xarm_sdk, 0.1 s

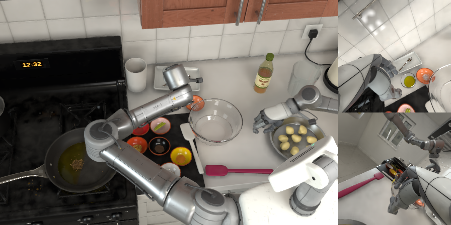R 519 -93 110, -1 33 -94, -13 94 33, 13, tips 16 30 122, 17 72 124, 7 47 80, -11 44 71. L 707 224 198, 4 -4 -100, -100 -3 -4, 43, tips 14 -21 134, 26 -81 135, 7 -81 135, -11 -43 71. Camera -351 432 1433, 60 -11 -79, -14 -99 3
right.set_servo_cartesian([518.7, -92.6, 110.3, 160.8, 2.2, -172.8])
right.set_gripper_position(111)
right.move_thumb(16.3, 29.7, 121.9)
right.move_index(17.5, 72.2, 124.1)
right.move_middle(7.0, 46.5, 80.1)
right.move_ring(-11.1, 43.7, 70.9)
left.set_servo_cartesian([707.1, 224.0, 197.5, -177.6, -2.5, -88.7])
left.set_gripper_position(354)
left.move_thumb(13.7, -21.2, 134.1)
left.move_index(26.0, -80.6, 135.5)
left.move_middle(7.2, -80.6, 135.3)
left.move_ring(-10.7, -43.5, 71.1)

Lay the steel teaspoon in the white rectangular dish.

right.set_servo_cartesian([519.0, -92.6, 110.2, 160.9, 2.2, -172.8])
right.set_gripper_position(110)
right.move_thumb(16.2, 30.1, 121.7)
right.move_index(17.6, 72.6, 123.5)
right.move_middle(7.0, 47.0, 79.6)
right.move_ring(-11.1, 43.7, 71.0)
left.set_servo_cartesian([705.3, 223.1, 198.1, -178.3, -2.5, -88.7])
left.move_thumb(13.8, -21.3, 134.1)
left.move_ring(-10.7, -43.5, 71.2)
